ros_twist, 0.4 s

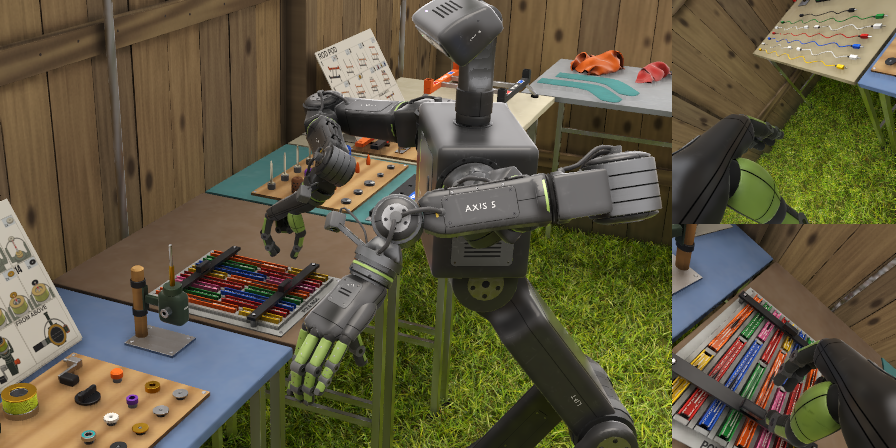R 354 -184 915, 0 0 -100, 89 -45 0, 28, tips 15 25 124, 24 68 125, 7 69 125, -10 41 65, -21 40 59. L 290 529 1058, 0 0 -100, -76 -65 0, 96, tips 15 12 123, 21 -106 124, 4 -106 125, -13 -107 122, -28 -104 102. Base. Camera 340 1672 1753, -5 -92 -39, -100 4 1

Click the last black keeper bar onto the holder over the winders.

right_twist: {linear: {x: 0.004, y: 0.002, z: 0.062}, angular: {x: 0.00, y: 0.00, z: 0.00}}
right_gripper: {position: 0.028}
right_thumb: {thumb_x: 0.000, thumb_y: 0.000, thumb_z: 0.000}
right_index: {index_x: 0.000, index_y: 0.000, index_z: 0.000}
right_middle: {middle_x: 0.000, middle_y: 0.000, middle_z: 0.000}
right_ring: {ring_x: 0.000, ring_y: -0.003, ring_z: 0.003}
right_little: {little_x: 0.000, little_y: 0.000, little_z: 0.000}
left_twist: {linear: {x: -0.001, y: 0.001, z: 0.000}, angular: {x: 0.00, y: 0.00, z: 0.00}}
left_gripper: {position: 0.096}
left_thumb: {thumb_x: 0.000, thumb_y: 0.000, thumb_z: 0.000}
left_index: {index_x: 0.000, index_y: 0.000, index_z: 0.000}
left_middle: {middle_x: 0.000, middle_y: 0.000, middle_z: 0.000}
left_ring: {ring_x: 0.000, ring_y: 0.000, ring_z: 0.000}
left_little: {little_x: 0.000, little_y: 0.000, little_z: 0.000}
cmd_vel: {linear: {x: 0.000, y: 0.000}, angular: {z: 0.000}}
